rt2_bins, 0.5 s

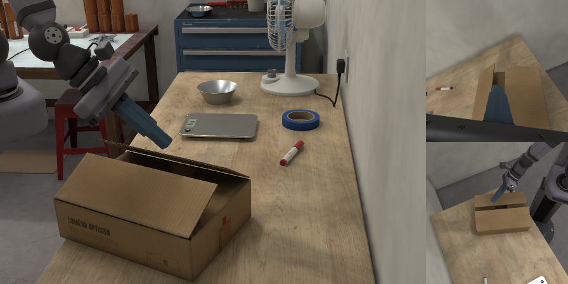R 270 -362 218, 54 -42 -73, -84 -33 -44, 0. Camera -191 -1176 642, 52 74 -42, 81 -59 -4

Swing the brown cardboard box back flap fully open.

0 129 127 125 127 125 132 254
